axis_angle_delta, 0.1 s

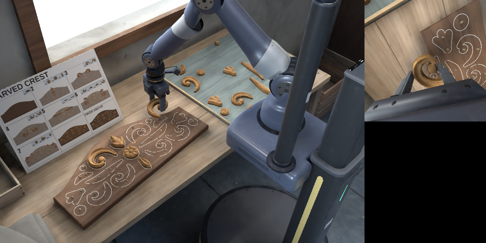R 487 203 81, -1 -1 -100, -100 9 1, 62. Base. Camera -441 917 1136, 53 -48 -70, -67 -74 0

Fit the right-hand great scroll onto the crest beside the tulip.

position: -1.1 6.0 -0.5; rotation: 0.03 -0.02 -1.00 12.0; gripper: 5.2
base: 0.0 0.0 0.0
